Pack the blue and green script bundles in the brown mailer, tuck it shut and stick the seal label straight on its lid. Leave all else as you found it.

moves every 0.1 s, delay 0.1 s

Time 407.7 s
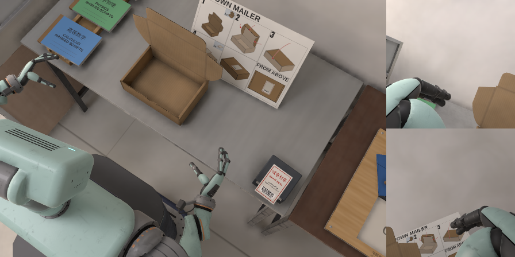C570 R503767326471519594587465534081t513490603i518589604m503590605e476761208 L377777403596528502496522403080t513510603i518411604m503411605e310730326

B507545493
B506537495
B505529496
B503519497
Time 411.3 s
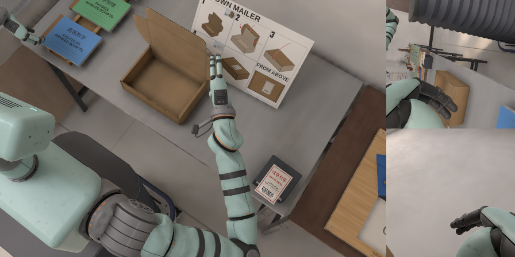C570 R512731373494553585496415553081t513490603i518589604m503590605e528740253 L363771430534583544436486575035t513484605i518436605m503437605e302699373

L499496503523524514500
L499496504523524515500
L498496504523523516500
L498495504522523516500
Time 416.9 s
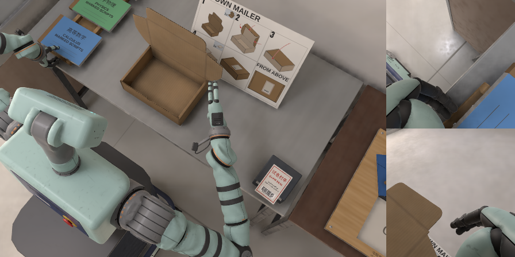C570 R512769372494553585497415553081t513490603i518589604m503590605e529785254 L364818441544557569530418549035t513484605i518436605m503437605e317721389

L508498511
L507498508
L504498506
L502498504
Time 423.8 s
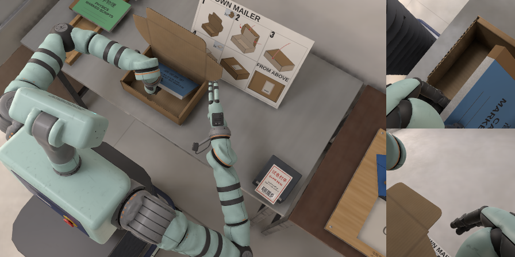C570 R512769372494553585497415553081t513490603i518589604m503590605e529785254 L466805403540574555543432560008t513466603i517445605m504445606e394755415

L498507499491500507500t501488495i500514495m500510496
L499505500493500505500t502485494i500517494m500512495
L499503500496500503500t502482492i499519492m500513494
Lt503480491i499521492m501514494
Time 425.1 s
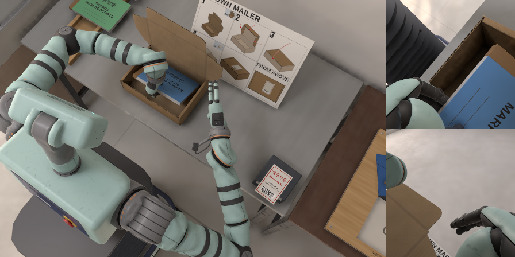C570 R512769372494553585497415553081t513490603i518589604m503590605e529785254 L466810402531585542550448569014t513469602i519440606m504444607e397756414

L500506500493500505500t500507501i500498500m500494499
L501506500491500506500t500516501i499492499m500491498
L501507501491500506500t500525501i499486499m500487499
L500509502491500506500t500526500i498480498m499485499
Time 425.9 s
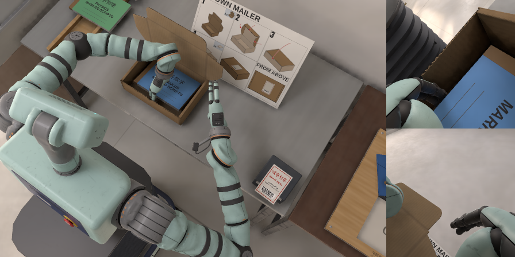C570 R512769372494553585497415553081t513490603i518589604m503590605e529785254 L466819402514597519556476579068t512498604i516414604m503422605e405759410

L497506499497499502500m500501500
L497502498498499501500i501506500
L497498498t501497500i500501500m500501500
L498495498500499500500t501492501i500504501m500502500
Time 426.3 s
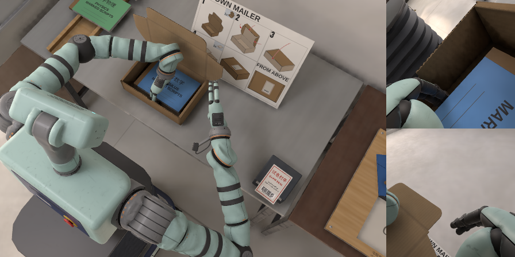C570 R512769372494553585497415553081t513490603i518589604m503590605e529785254 L466822402511598516555481581063t512498604i518423605m503422605e406760410

L499491499t500500501i500501500
L499484499501500499500t500502500
L498477500
L497470501503500498500
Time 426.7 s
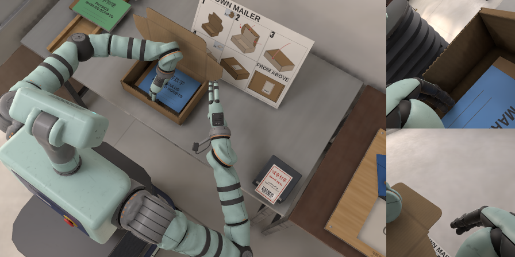C570 R512769372494553585497415553081t513490603i518589604m503590605e529785254 L466817401512598517555480581060t513496605i518424605m503424605e405757411

L496464501505500497500t500501500
L495466501506500496500
L495470502506500496500
L496477502505500497500e493492504
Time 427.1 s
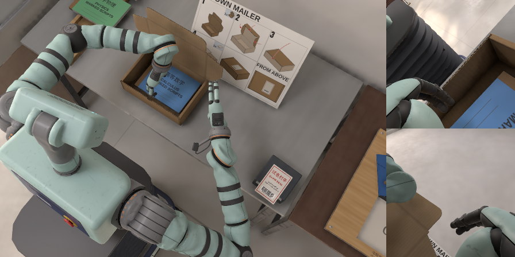C570 R512769372494553585497415553081t513490603i518589604m503590605e529785254 L464803402517596524553471579061t513498605i518424605m503424605e400749415

L497484501503500498500
L497492501501500499500
hold
hold
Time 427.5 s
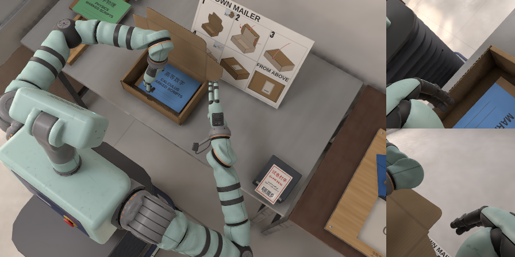C570 R512769372494553585497415553081t513490603i518589604m503590605e529785254 L464797403519594528553466578061t513498605i518424605m503424605e398747415

hold
L494498502502500499500t500495500i500506500m500506500
L489497507503500498500t500490500i500512500m500511500
L482495512505500496500t500489500i500511500m500511500
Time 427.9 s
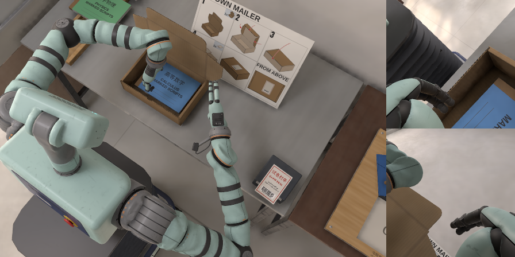C570 R512769372493553585497415553081t513490603i518589604m503590605e529785254 L462797405520593531552463577052t513494605i518429605m503429605e396747416

L474494517507500495500t500491500i500505500m500505500
L467493523509500494500t500497500i500503500m500503500
L463494527510500493500t500502500i500501500m500501500
L461495528510500493500t501493499i500507499m500504499
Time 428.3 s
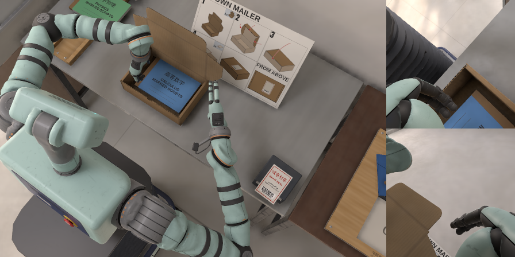C570 R512769372493553585497415553081t513490603i518589604m503590605e529785254 L448794415529586542548448571039t513487605i518436605m503435605e378745419

L461497529509500494500t500498500i500501500m500501500
L461500530508499495500t500492499i500504500m500503500
L461502530507499496500t500502500i500497500m500499500
L462503530506500497500t500502500i500498500m500499500
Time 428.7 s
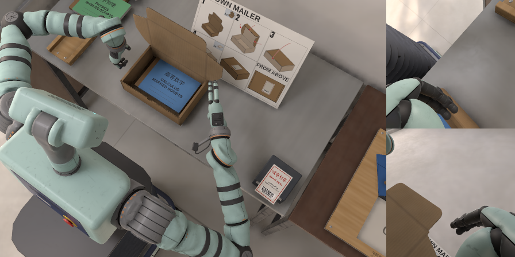C570 R512769372493553585497415553081t513490603i518589604m503590605e529785254 L431794429536577553542436564031t513482604i518439605m503438605e356742417

L462503531506500497500
L462503531506500496500
L463504531506500496500
L464506532506499497500
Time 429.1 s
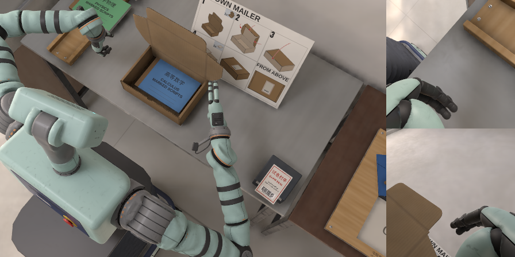C570 R512769372494553585497415553081t513490603i518589604m503590605e529785254 L415796443540570559539428558035t513485604i518437605m503436605e340739411

L466507533505499497500
L468509534505500497500
L470511536505499497500
L471511536504499497500
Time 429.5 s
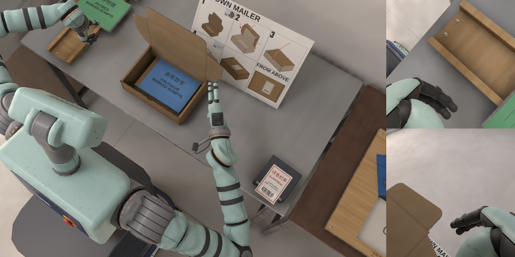C570 R512769372494553585497415553081t513490603i518589604m503590605e529785254 L401801459543563564534423553035t513485604i518437605m503436605e332738406

L472511534504499498500
L475510530504499498500
L480508525504499498500
L486505517
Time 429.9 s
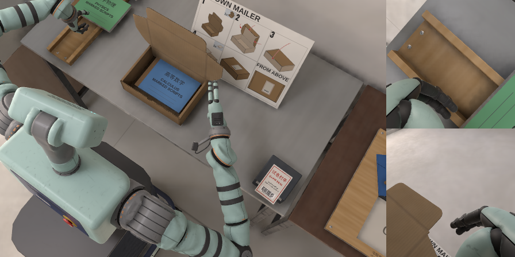C570 R512769372494553585497415553081t513490603i518589604m503590605e529785254 L389806473544558568531419549035t513485604i518437605m503436605e330740405

L491503510
L496501504501500500500
hold
L500498499
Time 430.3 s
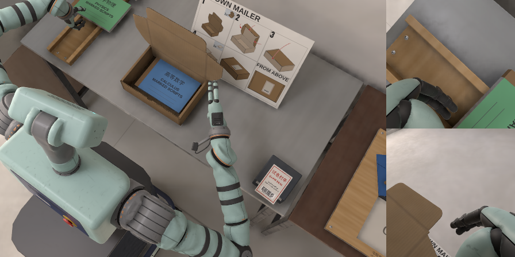C570 R512769372494553585497415553081t513490603i518589604m503590605e529785254 L387807476545557569531418548035t513485604i518437605m503436605e330741405

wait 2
L501502499
L501507499
L501513500
L502517501
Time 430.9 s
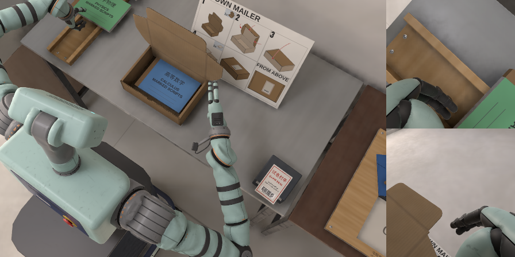C570 R512769372494553585497415553081t513490603i518589604m503590605e529785254 L387810476545557569531418548035t513485604i518437605m503436605e331743406

L504517504
L506514507
L508509510
L509503512
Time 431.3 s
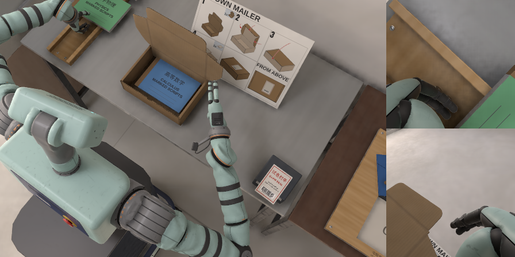C570 R512769372494553585497415553081t513490603i518589604m503590605e529785254 L389818479545557569531418548035t513485604i518437605m503436605e336749408

L509499512
L508497511
L505497508
L504497504
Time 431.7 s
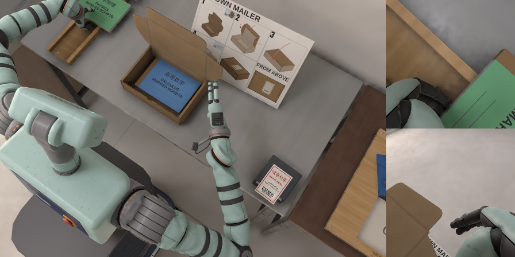C570 R512769372494553585497415553081t513490603i518589604m503590605e529785254 L393818485545558568531418549035t513485604i518437605m503436605e341752410

hold
L500498500
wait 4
L501497499i500502500
hold
hold
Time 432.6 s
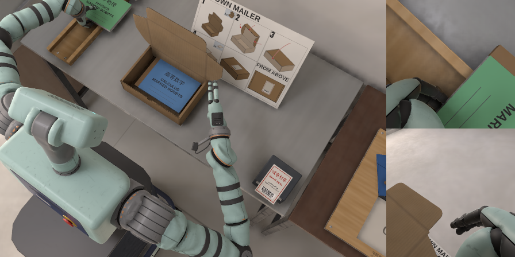C570 R512769372494553585497415553081t513490603i518589604m503590605e529785254 L394818486545557569531418548036t513485604i518436605m503436605e342752411

hold
Lt500498500i500501500m500502500
Lt500492500i500500501m500508500
Lt500488500i500499500m500512500
Lt500494500i500502500m500504500
Lt501491497i500510498m500501498
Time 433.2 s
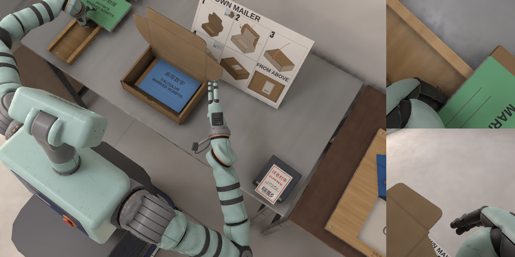C570 R512769372494553585497415553081t513490603i518589604m503590605e529785254 L394818486545557569531418548025t513477605i518435606m503443606e342752411

Lt502480491i499519495m501504496
Lt504471484i499524492m501510495
Lt503476487
Lt503474486i500521492m500512496
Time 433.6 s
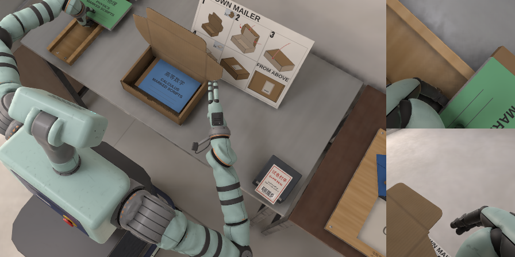C570 R512769372494553585497415553081t513490603i518589604m503590605e529785254 L394818486545557569531418548011t514468601i517444604m504444604e342752411

L500495498i500522492m500513496
L500490499t503474486
L500483500t503473485
L501476500
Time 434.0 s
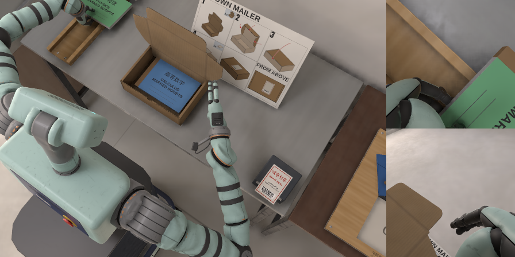C570 R512769373494553585497415553081t513490603i518589604m503590605e529785254 L394814486545557569531418548009t515469602i522447604m504447604e341750411

L502467501499500501500
L502460502498500502500t503471483i495517492m500509496
L502457497498500502500t503468482i494520491m500512496
L503458491498500501500
